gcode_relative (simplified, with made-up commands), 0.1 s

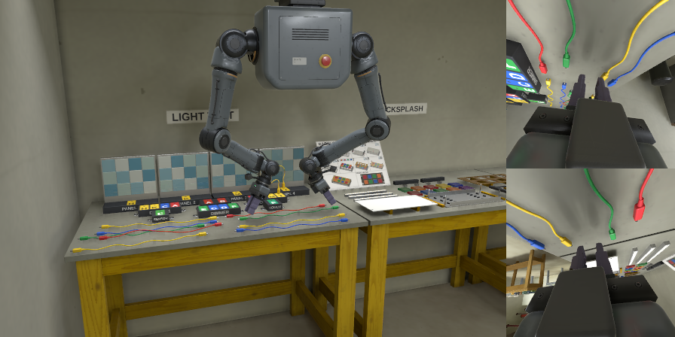R 219 -250 60, -9 -55 -83, 99 -17 0, 22. L 193 155 60, -11 49 -87, -98 -18 3, 22. Base. Camera -1344 529 595, 95 -24 -21, -25 -97 -2

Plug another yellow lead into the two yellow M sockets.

T1 G91 G1 X-15.0 Y-4.2 Z-5.1 A-3.4 B0.3 C2.8 S21.8
T2 G91 G1 X-12.0 Y8.5 Z-5.0 A3.0 B0.0 C-2.2 S21.8
